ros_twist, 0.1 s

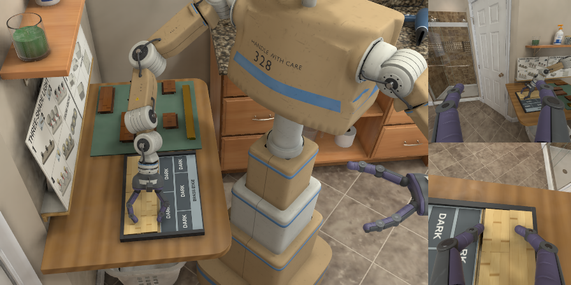R 508 -147 34, 42 33 -84, 74 -66 11, 55, tips 0 -36 146, 0 35 146. L 371 378 467, 65 -76 -7, -76 -65 2, 126, tips 0 75 146, 0 -74 147. Base. Camera 952 498 1119, -54 -46 -71, -66 75 1

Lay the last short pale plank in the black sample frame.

right_twist: {linear: {x: 0.001, y: 0.003, z: 0.044}, angular: {x: 0.00, y: 0.00, z: 0.00}}
right_gripper: {position: 0.061}
right_thumb: {thumb_x: 0.000, thumb_y: -0.081, thumb_z: 0.000}
right_index: {index_x: 0.000, index_y: 0.058, index_z: 0.000}
left_twist: {linear: {x: 0.000, y: 0.000, z: 0.000}, angular: {x: 0.00, y: 0.00, z: 0.00}}
left_gripper: {position: 0.126}
left_thumb: {thumb_x: 0.000, thumb_y: 0.000, thumb_z: 0.000}
left_index: {index_x: 0.000, index_y: 0.000, index_z: 0.000}
cmd_vel: {linear: {x: 0.000, y: 0.000}, angular: {z: 0.00}}
